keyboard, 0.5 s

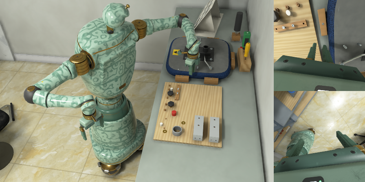R -309 1257 1120, -1 100 1, -69 0 -73, 110. L 277 1262 1599, 1 100 0, 57 -1 82, 21. Base. Camera 1367, -4 66 75, 100 6 0

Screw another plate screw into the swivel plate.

L> a82 f26 s92 q3 j1
